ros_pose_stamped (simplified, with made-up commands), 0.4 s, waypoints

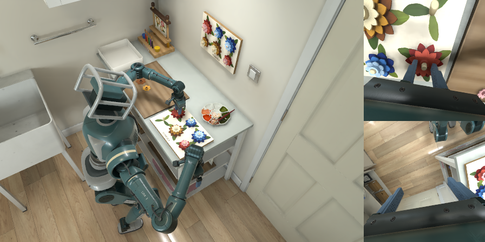R 331 -337 182, 0 1 -100, -1 100 1, 110. L 468 175 51, -1 0 -100, -8 100 0, 34. Base. Camera 35 -843 1335, 26 57 -78, 92 -39 2
right_pose: {position: {x: 0.3306, y: -0.3375, z: 0.1825}, orientation: {x: 0.005, y: -1.000, z: -0.003, w: 0.002}}
right_gripper: {position: 0.1100}
left_pose: {position: {x: 0.4677, y: 0.1754, z: 0.0513}, orientation: {x: 0.040, y: -0.999, z: 0.002, w: 0.004}}
left_gripper: {position: 0.0339}
base: {forward: 0.0000, left: 0.0000, turn_left: 0.000}

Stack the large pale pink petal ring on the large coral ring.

right_pose: {position: {x: 0.3305, y: -0.3375, z: 0.1824}, orientation: {x: 0.005, y: -1.000, z: -0.003, w: 0.002}}
left_pose: {position: {x: 0.4708, y: 0.1875, z: 0.0951}, orientation: {x: 0.040, y: -0.999, z: 0.002, w: 0.003}}
base: {forward: 0.0002, left: 0.0000, turn_left: 0.000}
